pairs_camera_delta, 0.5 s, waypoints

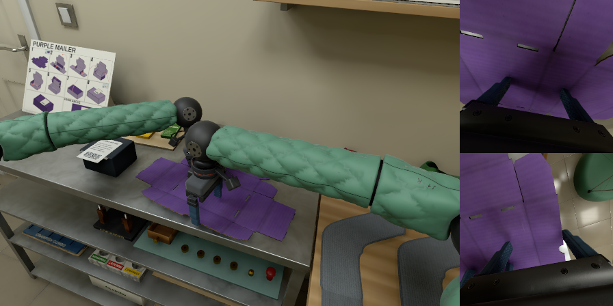R -60 140 722, -3 81 59, -47 51 -72, 101. L -53 65 855, 34 87 36, 48 -49 73, 100. Base. Camera 563, 5 -82 -57

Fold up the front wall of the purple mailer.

R: position x=+7 y=-19 z=-1 rotation rx=+0.9 ry=+0.6 rz=+0.1 grip=-2 | L: position x=-2 y=+15 z=+6 rotation rx=-0.1 ry=-0.1 rz=+0.1 grip=+1 | base forward=+0 left=+0 turn_left=+0.0
